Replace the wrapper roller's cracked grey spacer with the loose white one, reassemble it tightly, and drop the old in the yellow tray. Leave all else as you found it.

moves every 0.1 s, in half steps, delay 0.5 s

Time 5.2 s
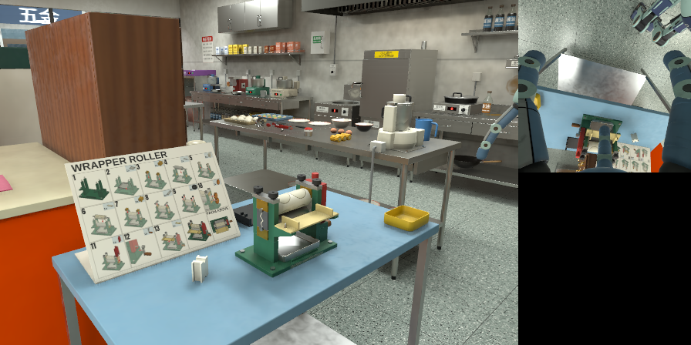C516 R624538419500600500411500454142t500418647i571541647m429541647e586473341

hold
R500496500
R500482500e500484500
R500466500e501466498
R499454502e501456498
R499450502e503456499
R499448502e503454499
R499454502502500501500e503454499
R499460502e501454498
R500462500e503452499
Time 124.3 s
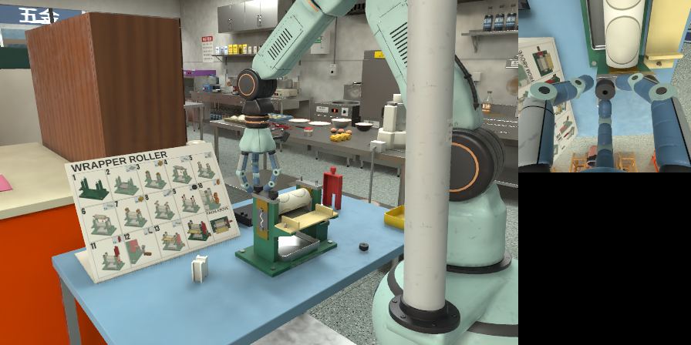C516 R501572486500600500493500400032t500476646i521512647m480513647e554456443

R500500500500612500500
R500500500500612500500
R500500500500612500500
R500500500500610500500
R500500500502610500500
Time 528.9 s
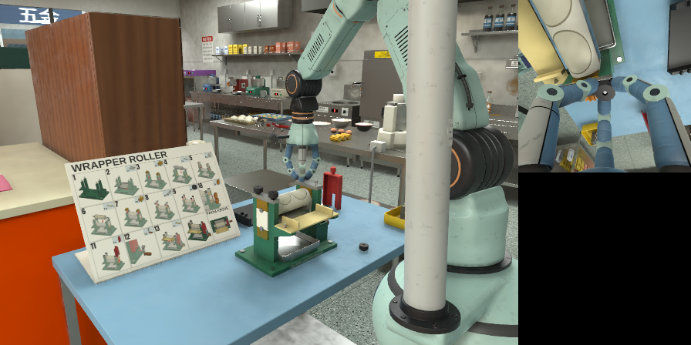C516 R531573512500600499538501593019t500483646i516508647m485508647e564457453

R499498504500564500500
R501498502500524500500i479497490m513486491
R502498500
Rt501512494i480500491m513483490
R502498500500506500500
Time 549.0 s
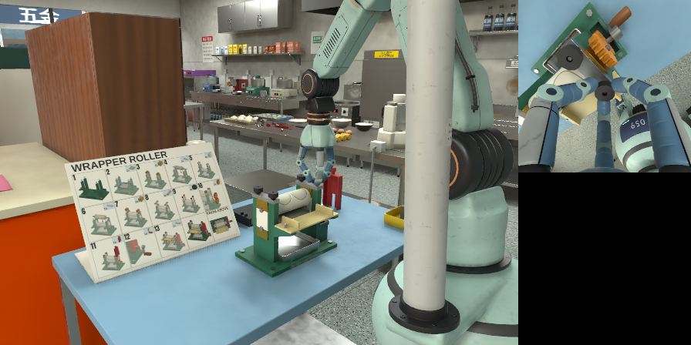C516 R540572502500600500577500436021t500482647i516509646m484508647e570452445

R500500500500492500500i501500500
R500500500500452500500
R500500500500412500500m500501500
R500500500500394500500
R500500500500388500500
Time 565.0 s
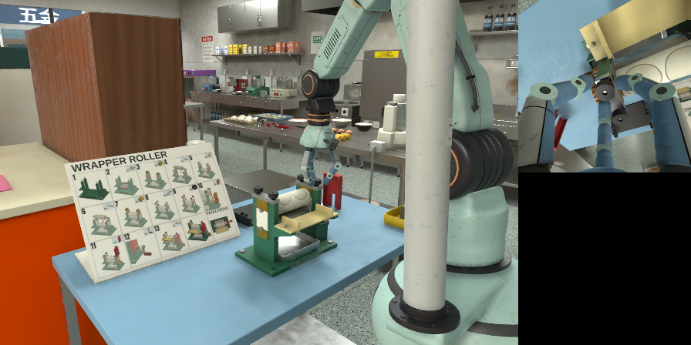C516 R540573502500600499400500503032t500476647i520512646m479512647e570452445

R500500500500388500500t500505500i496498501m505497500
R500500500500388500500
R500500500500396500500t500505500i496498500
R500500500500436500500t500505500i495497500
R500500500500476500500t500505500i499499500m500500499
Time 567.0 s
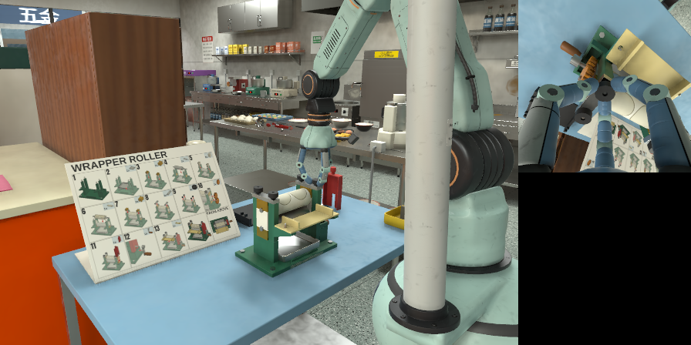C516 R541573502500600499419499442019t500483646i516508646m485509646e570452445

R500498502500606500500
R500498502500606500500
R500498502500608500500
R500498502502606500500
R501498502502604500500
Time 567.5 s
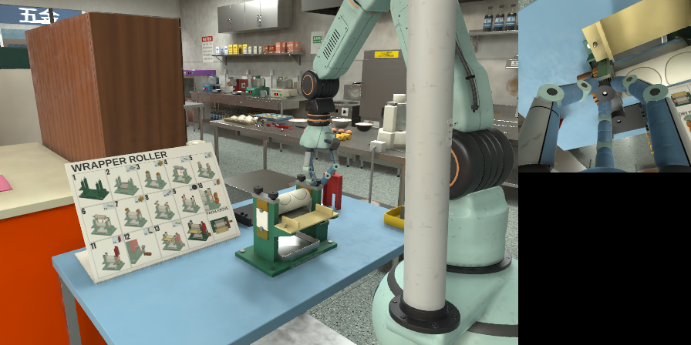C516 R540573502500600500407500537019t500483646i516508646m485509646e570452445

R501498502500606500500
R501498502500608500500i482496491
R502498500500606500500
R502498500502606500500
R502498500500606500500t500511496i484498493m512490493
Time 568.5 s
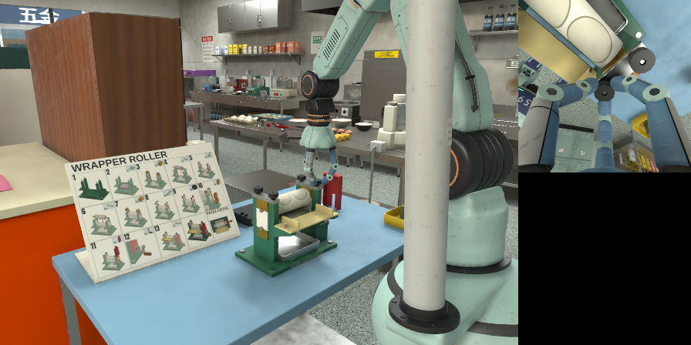C516 R540573502500600500571500570019t500483646i516508646m485509646e570452445

R500498502500524498500m511484491
hold
Rm510483491
Rt500510496i487496494m510490494
Rt500503498i495499498m503495498
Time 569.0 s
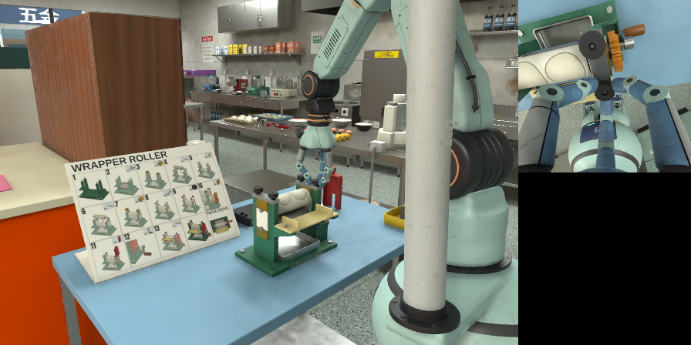C516 R540573502500600500598500482019t500483646i515509646m487511646e570452445

Rt500499500i501501500m499500500
Rt500497500i503502500m497501500
Rt500495500i504503500m496502500
Rt500493500i506503500m493501499
Rt500495500m493500499
Ri503501500m495500500
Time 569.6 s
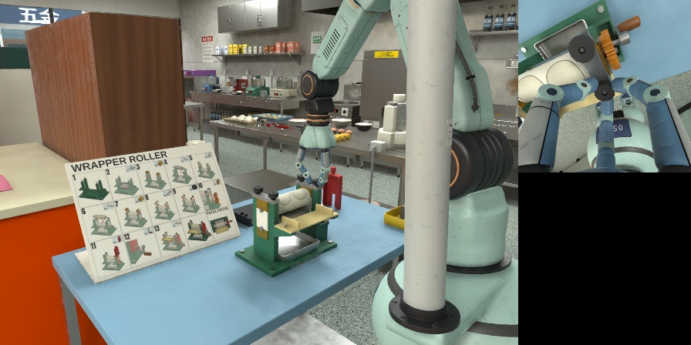C516 R540573502501600500598499480020t500482646i515509646m486512647e570452445

Rm498499500
hold
hold
Rt500505500i496497500m504498500
hold
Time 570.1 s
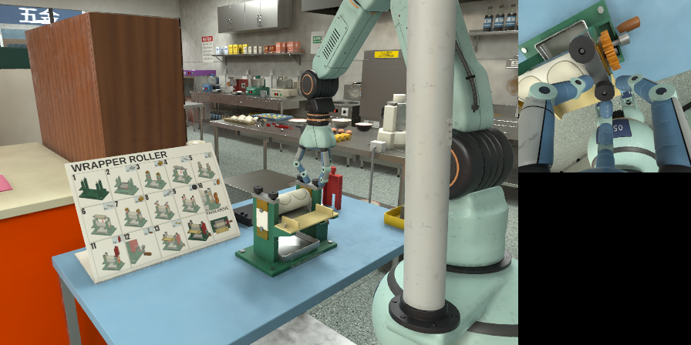C516 R540573502501600500598499480034t500475646i521513646m479513646e570452445

Rt500505500
Rt500505500i496498500m504498500
Rt500505500i496498500m504498500
Rt500505500i496498500m504498500
Rt500499500i495497500m499500500
Rt500506498i493496497m506496497
Rt500512494i487492492m514492492
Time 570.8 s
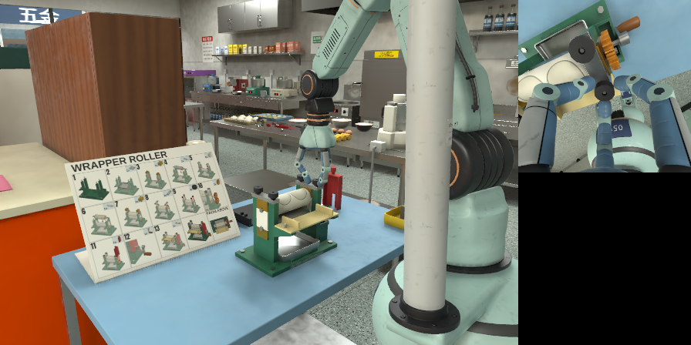C516 R540573502501600500598499480025t500480647i518510647m482511646e570452445

Rm514492493
R500500500500518500500
R500500500500546500500
R502500500500566500500i487493493m512492494
R502500500500574500500i485494492m511490493
R502500500500576500500t500513494i482495491m511488493
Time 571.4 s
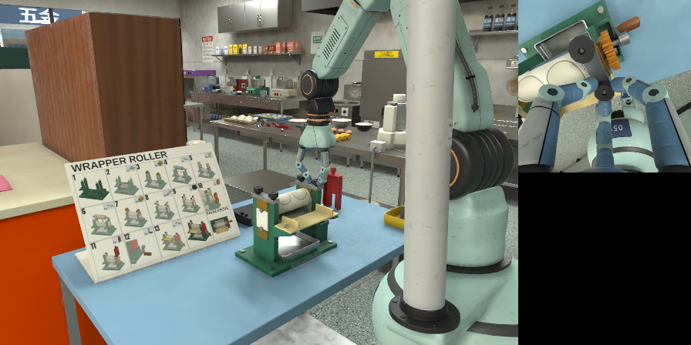C516 R540573502501600500598499480020t500483647i515509646m484510646e570452445

R502498500500572500500t500511495i484499493m509487494
R502498500500548502500i484501494m508485494
Rt500512494i482502493m509482492
Rt500514493i480502492m510479491
Ri479503491m511478490
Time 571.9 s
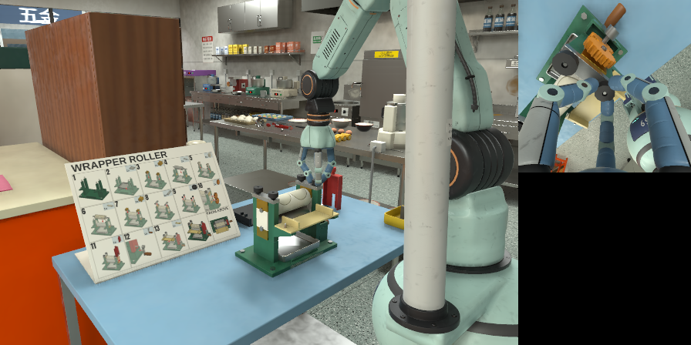C516 R540573502500600500572500430018t500483646i516503645m487513645e570452446

Rm510477490
Ri479504491
Rt500511495i485499493m510484492
Rt500504498i495501498m503494498
Rt500499500i501500500m500501500
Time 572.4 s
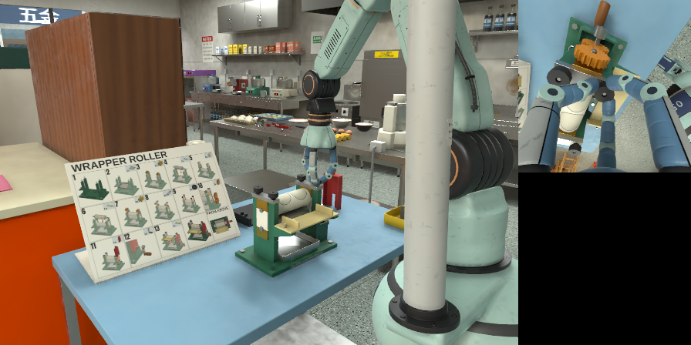C516 R541573502499600499556500417018t500484646i515502645m487514646e570452446

Rt500497500i503502500m497502500
Rt500495500i504503500m495502500
Rt500494500i505507500m493500500
Rt500496500i503507501m495498501
Ri502506501m497497501
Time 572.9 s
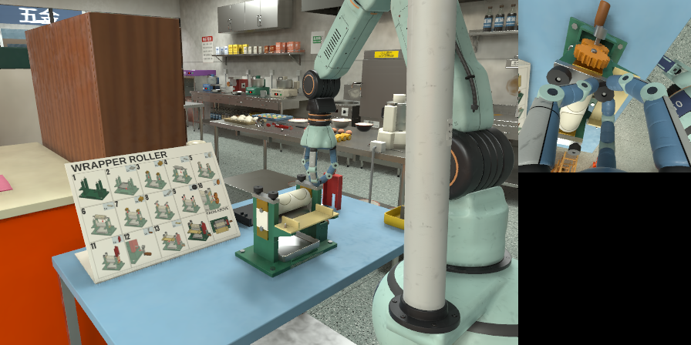C516 R541573502499600499556500417021t500482646i517502645m487515646e570452446

Ri500503501
Ri500502501m500498500
hold
hold
R500500500500454498500
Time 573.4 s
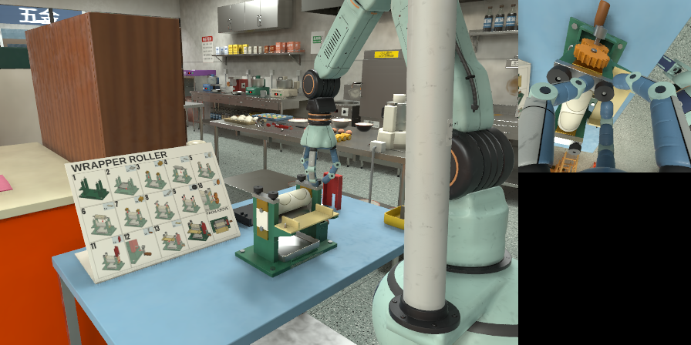C516 R541573502499600499556500417032t500476646i521511646m479513647e570452445

R500500500502408499500
R498500500502390500500
R500500498500390500500t500504500i495497500m504497500
R500500500498390500500
R500500500500396500500t500504500i495497500m504497500
R500500500500436500500t500504501i495497500m505497500
R500500500500476500500t500499500i495497500m505497500
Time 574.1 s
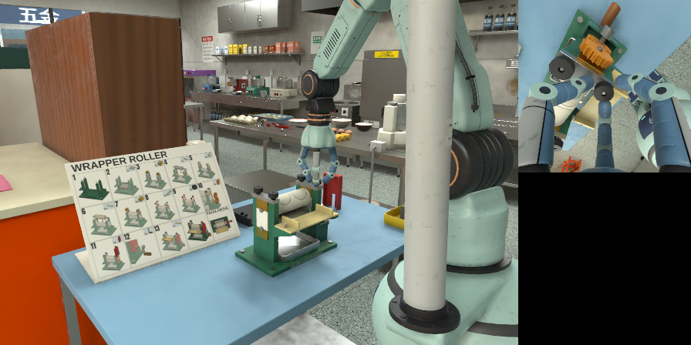C516 R541573502500600501591500458032t500476646i521512647m479512647e570452445

Rt500501499i498499499m502500499
Rt500507496i492495495m509496495
R500502500500508500500t500514494i485492491m515492491
R500500500500546500500t500517492i481489488m520489488
R500500500500588500500t500516493
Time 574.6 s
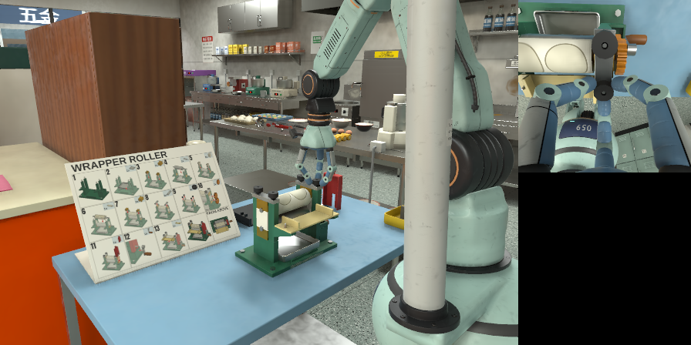C516 R540573502500600500596500527022t500480647i515509648m483509648e570452445

R502500500500608500500t500512495i483492491m516490491
R502498500500604500500t500509496i484498493m511488493
R500498500500566500500t500510496i482501493m509484493
Rt500512494i479502491m509481491
Rt500514493i478502490m510478489
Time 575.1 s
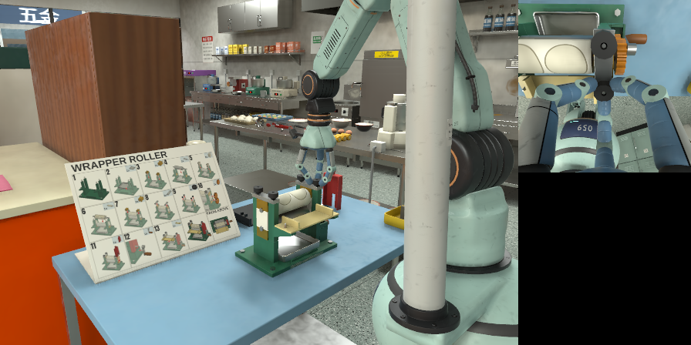C516 R540573502500600500600500504018t500482646i515506646m486510646e570452445

Ri479501490m511476488
R499498498500506500500t500516492i479499489m512475487
R499498498500530500500i478498489m513474487
R497498497500550500500t500517492m513473486
R497498497500538500500i479499490m512472486
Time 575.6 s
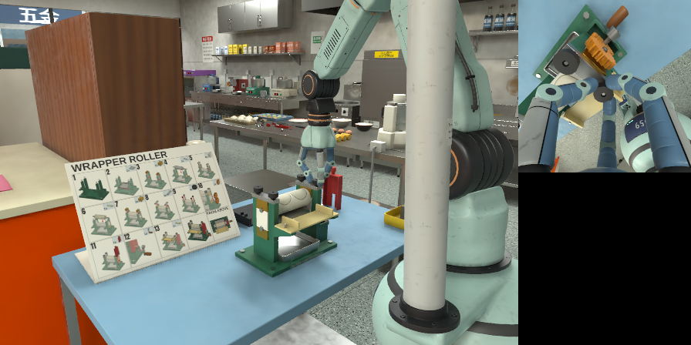C516 R541573502500600500585500447017t500482646i513504645m488514646e570452445

hold
R494498499t501517491i480501491
hold
Rt500513493i486498493m511479489
Rt500505498i495500498m504494497
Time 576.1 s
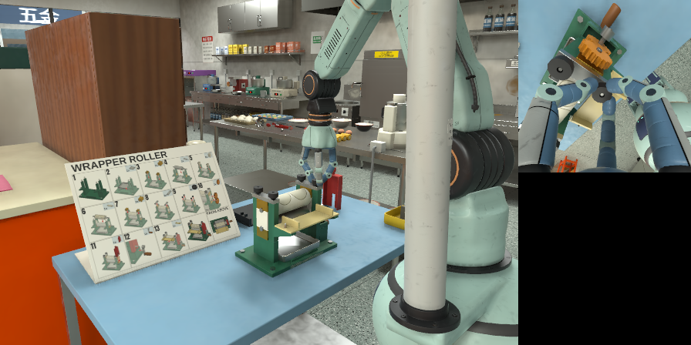C516 R541573502500600500570500429016t500482646i512504645m489514646e570452445

Rt500499500i501501500m499500500
Rt500497500i502502500m497501500
Rt500495500i503503500m494501500
Rt500492500i507507500m491501500
Rt500495500i508509500m491500500
Ri506507501m493497501
Ri502503501m497496501
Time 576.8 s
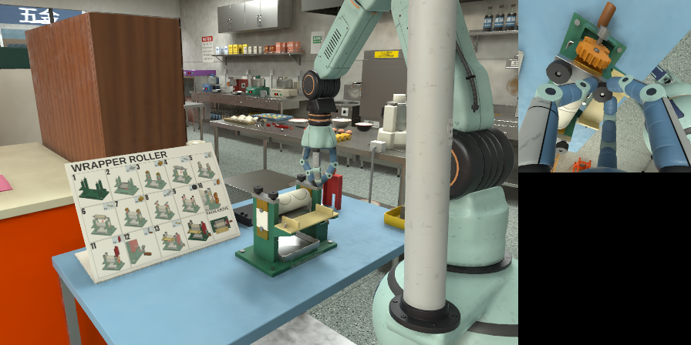C516 R541573502500600500568500427020t500481646i515504646m489516646e570452445

hold
hold
hold
R500478500500498500500t500499501i501501500m498500500
R496454499500490500500
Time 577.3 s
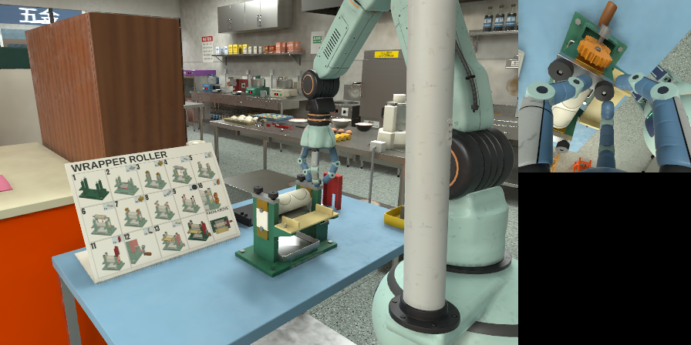C516 R541573502500600500568500427036t500474646i523513646m478515646e570452445

R483442492500472500500t500499500
R466442486500450500500
R444456476500430500500
R425474470500416500500
R417488468498408500500
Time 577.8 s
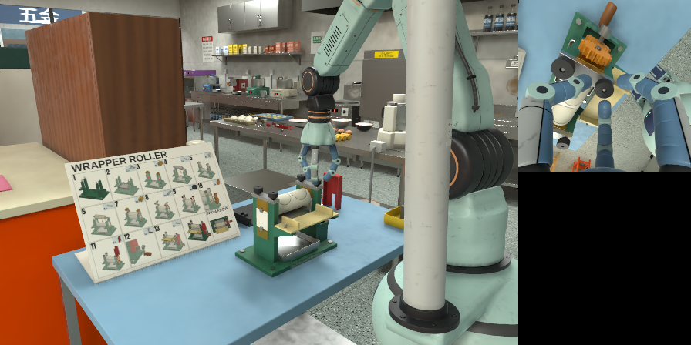C516 R540568502500600500570500429037t500473647i523513647m477513647e571450442

R417496468498408500500
R418500466498406501500
R418504466500408502500
R425516470500418502500
R434530474500430502500
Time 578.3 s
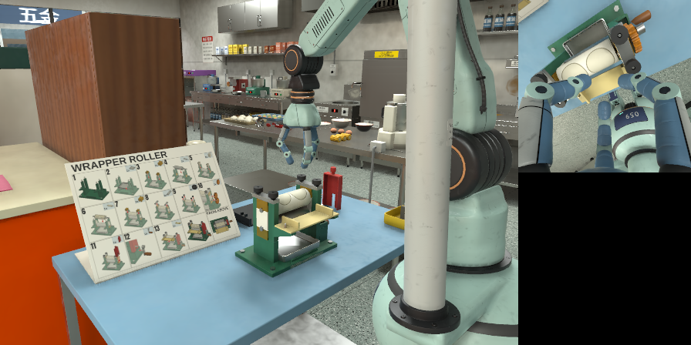C516 R525558495500600501599500488038t500473646i523514647m476513647e569449437

R457538481498448501500
R480538491498466501500
R494522499500484502500
R500508500
hold
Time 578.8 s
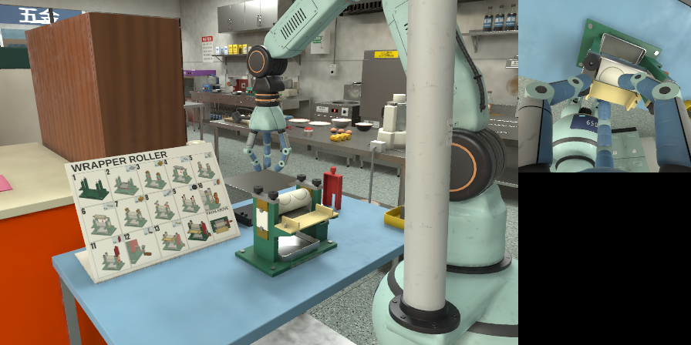C516 R504561487500600501578499563038t500473646i523514647m476513647e560452439

R500500500500500500500
R500502500
R498516500
R498528500500498500500
R498530500
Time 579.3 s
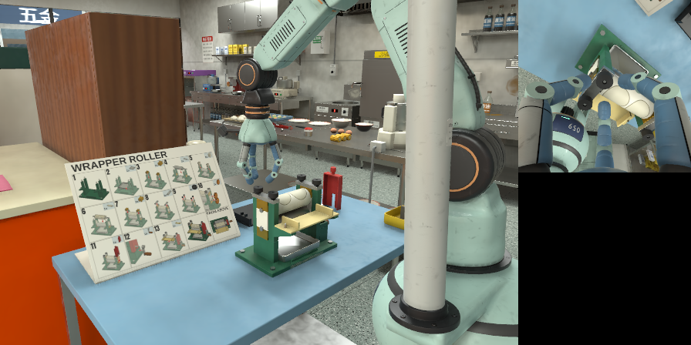C516 R501566486500600500567500574038t500473646i523514647m476513647e557454441

R500526500
R500514500
R500504500
hold
Rt500504500i496497500m505498500
hold
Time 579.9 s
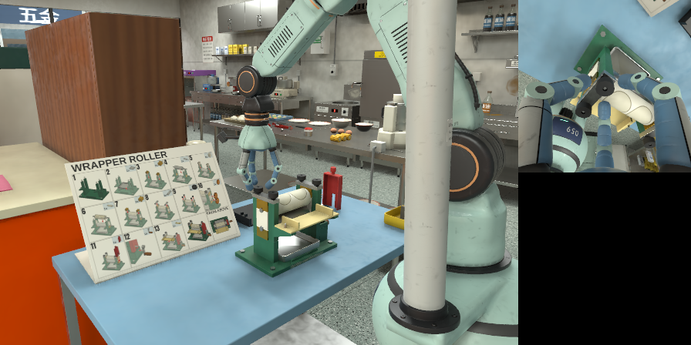C516 R501572486500600500566500575038t500473646i523514647m476513647e554456443

Rt500504500i496497500m505497500
Rt500504500i496497500m505497499
Rt500504500i496498500m505497499
Rt500504500i496498500m501500499
Rt500504500i495498500
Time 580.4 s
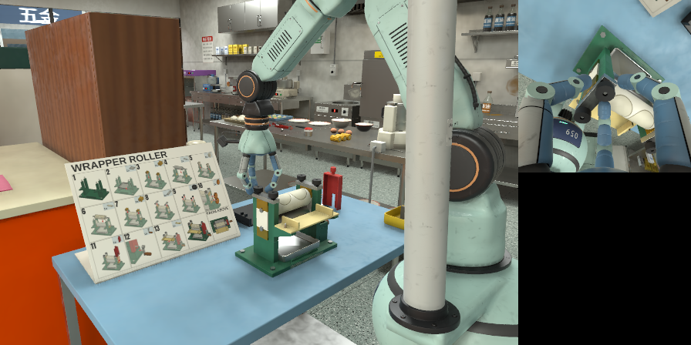C516 R501573486500600500566500575031t500476646i520512647m480512647e554456444

Rt500504501i499500500
Rt500504500
Rt500502498i495497497m505497498
Rt500507496i487492494m512493495
Rt500509495i484490492m515491493
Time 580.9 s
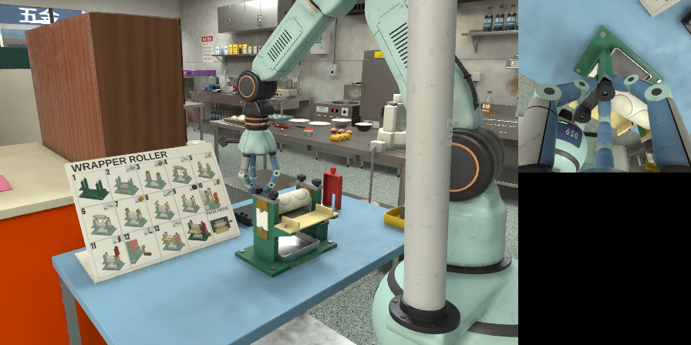C516 R501573486500600500566500575023t500482646i516509647m481511647e554456443

Ri486491493m513492494
Rm513493494
Rm513494494
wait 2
R500500500500542500500
R500500500500586500500
R500500500500604500500
R500500500500602500500i484496493m510490494
R500498498500602500500t500510495i482499492m510486493
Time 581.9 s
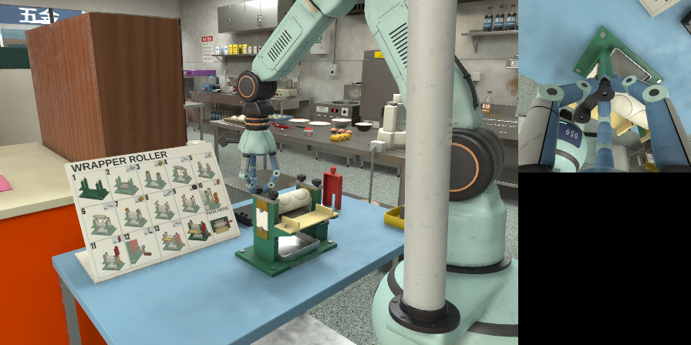C516 R501573486500600500566500575020t500483646i515509647m483510646e554456444

R500498498500596500500t500511494i480501491m510482491
R500498498500560498500t500513494i477503490m509478491
Ri476504490m508477491
R501498496500504500500i476505490m507476490
Ri476506490m507475490
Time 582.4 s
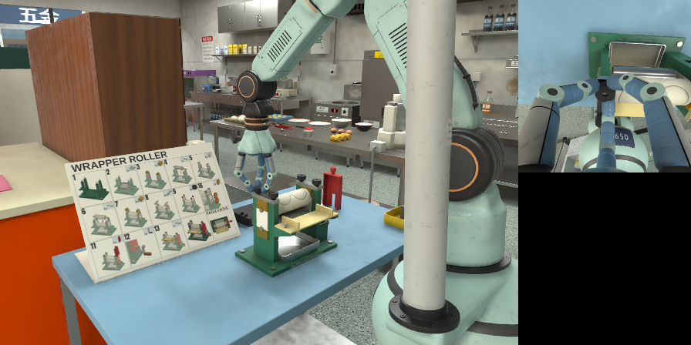C516 R501573486500600500600500506018t500484645i516501646m488515645e554456444

Rt500509495i482502492m508482492
Rt500503498i494501498m503495498
Rt500499500i501500500m500501500
Rt500497500i502502500m497502500
Rt500496500i503504500m495502500
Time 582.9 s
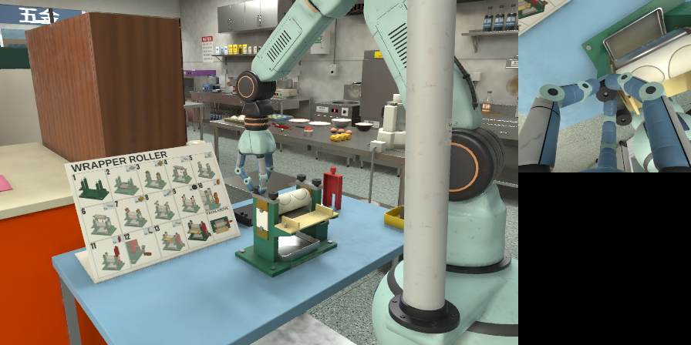C516 R501573486500600500596500470018t500485646i516500645m488515645e554456444

Rt500492500i507509500m490501500
R500500500t500493501i506512500m492498501
Ri504512501m494496501
Ri500506501
hold
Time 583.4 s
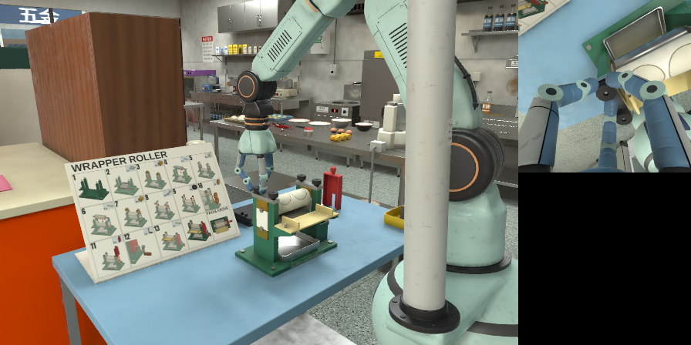C516 R501573486500600500595500470023t500482646i519500646m487517645e554456444

Ri498499500
hold
hold
R500476500500498500500
R501452502500492500500
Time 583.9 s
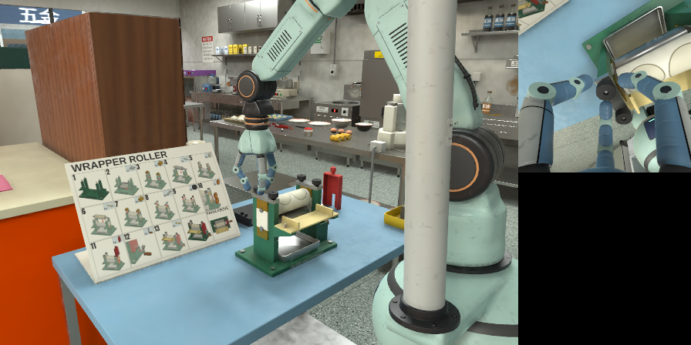C516 R501573486500600500595500470036t500474647i523513647m478514646e554456444

R511444515500480500500
R523448532500466500500
R538464556500454500500
R550486574500442498500
R561500589500426498500
R567508596500414500500
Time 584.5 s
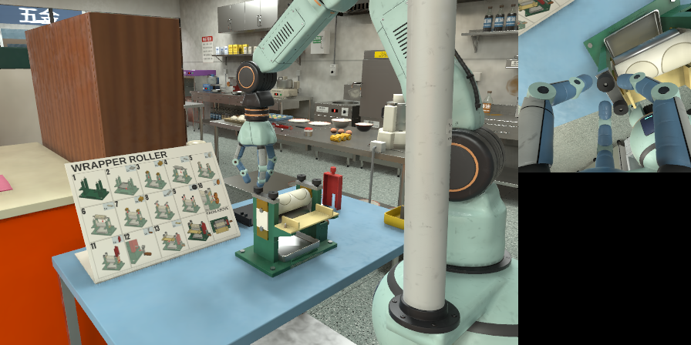C516 R502563488500600500598500481036t500474647i523513647m478514646e557454441

R569512599500408500500
R567512596500406498500
R565512596500400498500
R564512594500400500500
R562512591502402500500
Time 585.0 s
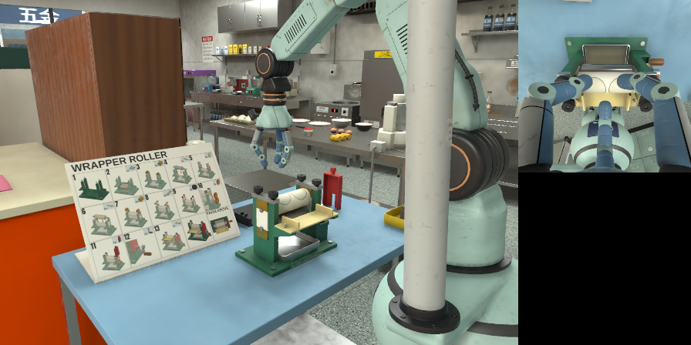C516 R516560507500600500593501537036t500474647i523513647m478514646e562455448

R563510589502404500500
R564510592500402500500
R566512594500400500500
R566512594502404499500
R567512598502404499500
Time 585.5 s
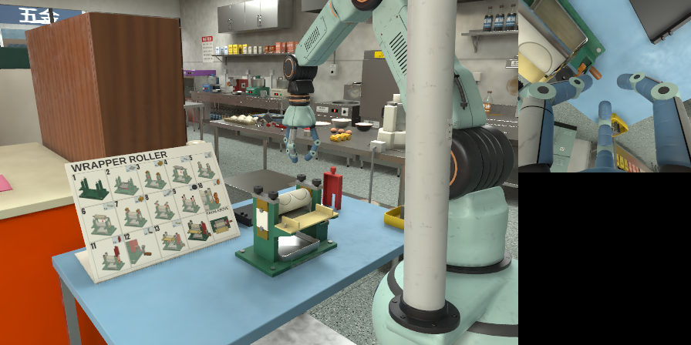C516 R535564535500600500520500598036t500474647i523513647m478513646e565462463

R567514598502410500500
R566516594500418500500
R555526579502434500500
R541538561502448500500
R526544537502462499500
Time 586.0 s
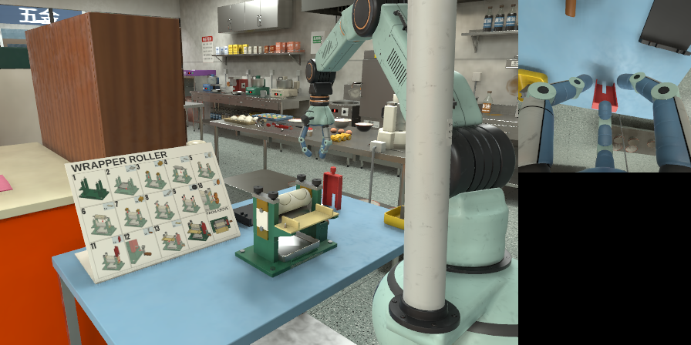C516 R551566559500600499442500582036t500474647i523513647m478514646e570474480

R512540517502474499500
R502524507502486500500
R500508502
hold
hold
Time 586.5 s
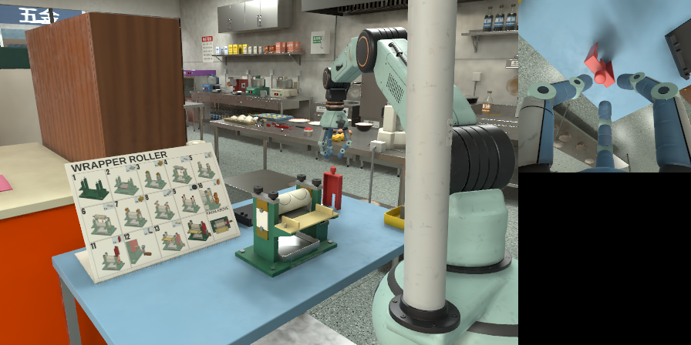C516 R565576578500600499406500535036t500474647i523513647m478513646e576493494

R500512500500500498500
R500524500
R498528500
R498526500
R500522500
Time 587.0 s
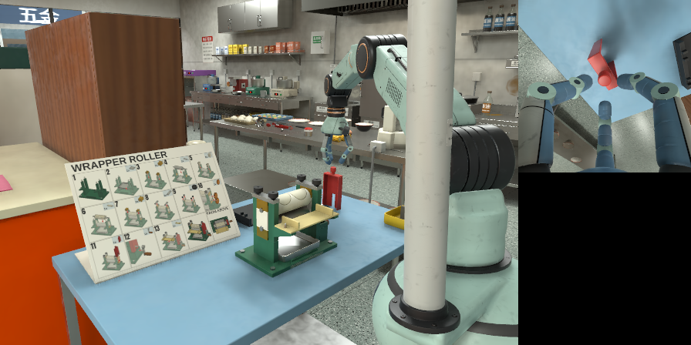C516 R565578579499600500405500531036t500474647i523513647m478513646e576494495

R500516500
R500508500
hold
hold
Rt500505500i496498500m503497500
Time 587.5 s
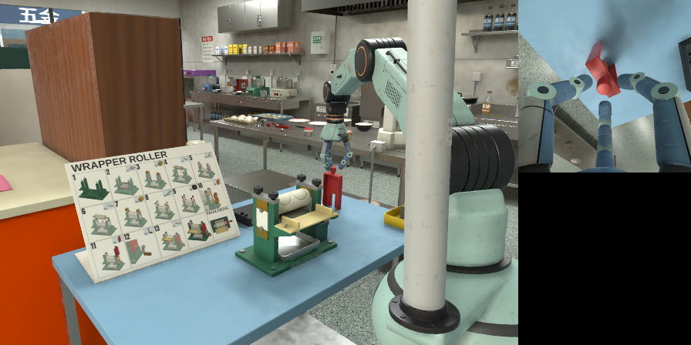C516 R565584579500600500405500531036t500474647i523513647m478513646e575496496

hold
Rt500505500i496498500m503497500
Rt500505500i496498500m504498500
Rt500505500i496498500m504498500
Rt500505500i496498500m504498500
Rt500505500i496497500m504498500
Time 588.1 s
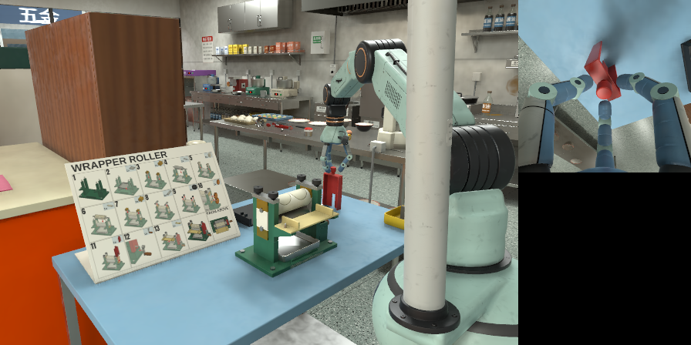C516 R565585579500600500405500531029t500479647i520511647m480511646e575497496

Rt500505500i496497500m504498500
Rt500500499i499500500m504498500
Rt500507496i491495495m508495495
Rt500514492i482490488m517490489
Rt500517491i479488486m520489487
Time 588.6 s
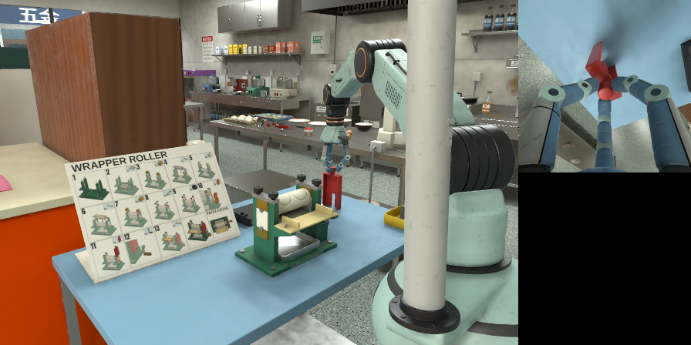C516 R565585579500600500405500531017t500485647i515509647m485509647e575497496

Rt500513494i483491490m516491491
Ri484491491
hold
hold
R500476498
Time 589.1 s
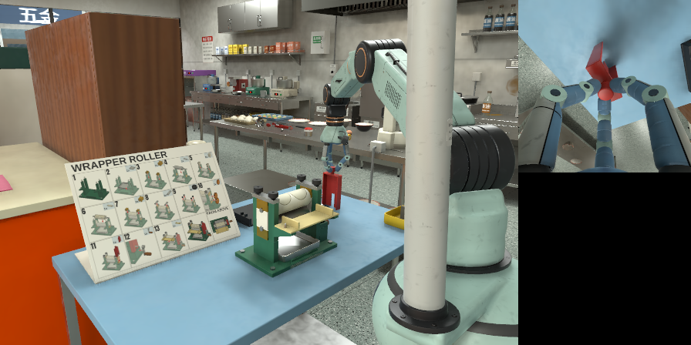C516 R565585579500600500405500531014t500487646i514508646m486508646e575497496

R499448494
R495428478500500502500
R488422458
R482424438497500503500t500513493i483490489m517491489
R479432425497500503500t500515492i480488488m519489488
R477438418497500503500t500517491i478487486m521488486
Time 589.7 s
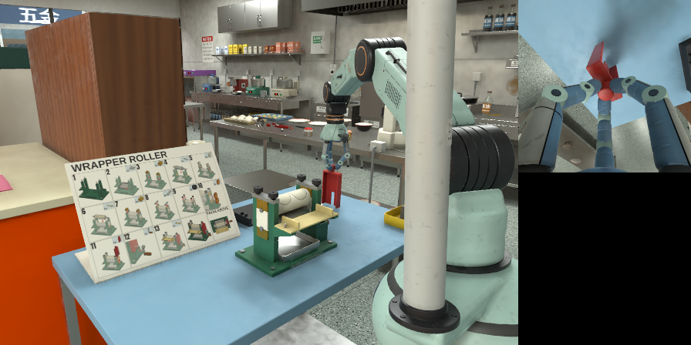C516 R565580578500600500405500531014t500487646i514508646m486508646e575494495

R476440414497500503500t500518490i477487485m522487485
R476444414497500505500
R476444414495500505500
R476442412495498505500
R476442412
